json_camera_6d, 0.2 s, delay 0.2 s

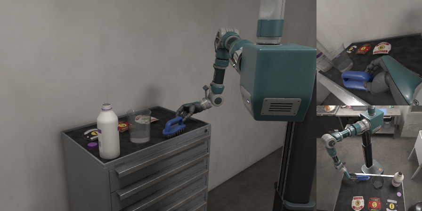R 119 71 1404, -54 71 -45, -76 -19 62, 20, tips 15 29 124, 24 64 125, 6 64 125, -10 40 61, -21 40 55. Camera 557, -1 -95 -30
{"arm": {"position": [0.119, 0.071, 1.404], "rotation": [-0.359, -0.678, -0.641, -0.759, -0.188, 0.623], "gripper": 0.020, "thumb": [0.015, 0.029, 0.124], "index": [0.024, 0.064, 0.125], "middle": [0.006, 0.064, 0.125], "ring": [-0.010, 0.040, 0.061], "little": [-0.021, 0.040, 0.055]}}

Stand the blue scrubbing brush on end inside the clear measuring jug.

{"arm": {"position": [0.120, 0.065, 1.403], "rotation": [-0.359, -0.678, -0.642, -0.760, -0.188, 0.623], "gripper": 0.005, "thumb": [0.018, 0.062, 0.110], "index": [0.021, 0.046, 0.119], "middle": [0.005, 0.049, 0.119], "ring": [-0.010, 0.041, 0.057], "little": [-0.021, 0.040, 0.053]}}
